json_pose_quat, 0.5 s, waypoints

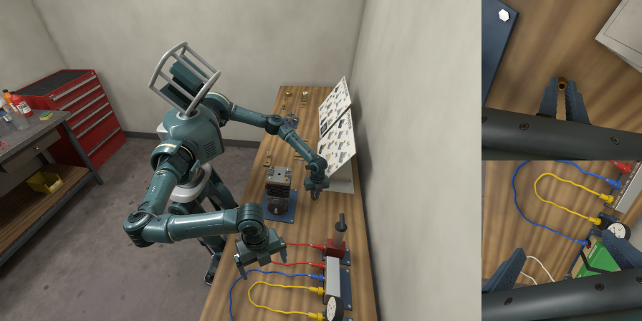R 452 -484 309, 12 -1 -99, 82 57 9, 110. L 584 75 24, 1 0 -100, 94 34 0, 12. Base. Camera 548 -825 992, -27 73 -63, 96 28 -9
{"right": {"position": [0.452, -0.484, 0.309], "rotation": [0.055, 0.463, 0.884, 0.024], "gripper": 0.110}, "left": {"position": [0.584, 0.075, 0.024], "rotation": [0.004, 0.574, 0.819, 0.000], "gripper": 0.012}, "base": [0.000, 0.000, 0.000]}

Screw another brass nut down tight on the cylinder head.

{"left": {"position": [0.553, 0.060, 0.201], "rotation": [0.000, 0.428, 0.904, -0.002], "gripper": 0.000}}
